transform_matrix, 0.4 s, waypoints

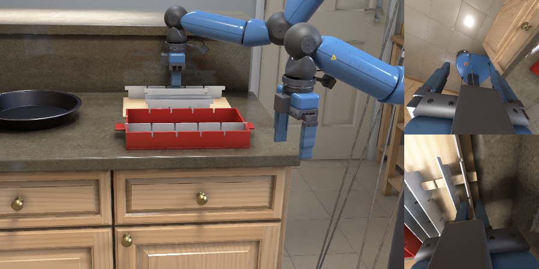R 489 -509 40, 0 0 -100, -25 -97 0, 20. L 444 124 86, 0 0 -100, 0 -100 0, 94. Base. Camera 1043 1051 507, -36 -86 -35, -93 37 3
right matrix: 0.967 -0.254 -0.004 0.489 -0.254 -0.967 0.002 -0.509 -0.005 -0.001 -1.000 0.040; gripper: 0.020
left matrix: 1.000 0.000 0.000 0.444 0.000 -1.000 0.000 0.124 0.000 0.000 -1.000 0.086; gripper: 0.094
base: 0.000 0.000 0.000

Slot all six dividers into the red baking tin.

right matrix: 0.967 -0.254 0.006 0.489 -0.254 -0.967 0.001 -0.510 0.005 -0.002 -1.000 0.040; gripper: 0.000
